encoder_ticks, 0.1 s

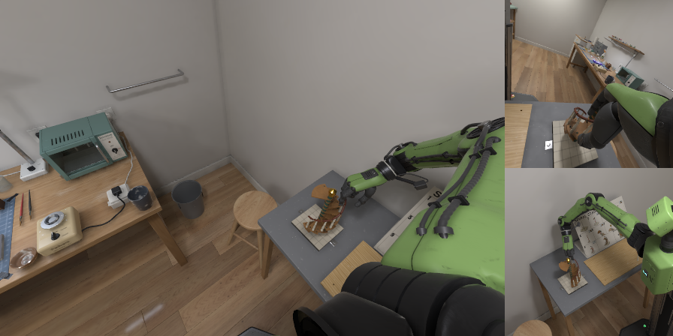R joints -61 101 64 70 52, 308 -517 198, -4 19 -98, 45 88 15, 26, tips 15 18 125, 15 75 125, 7 43 74, -10 41 66. Torso joints 819. Base. Head -29 46. Camera 121 -39 775, 61 -33 -72, -48 -88 0
1357,3195,2772,2849,2635,26,15,18,125,15,75,125,7,43,74,-10,41,66,819,0,0,2048,1723,2570

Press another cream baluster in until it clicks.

1357,3195,2773,2847,2635,26,15,18,124,15,75,125,7,43,74,-10,41,65,819,0,0,2048,1723,2570
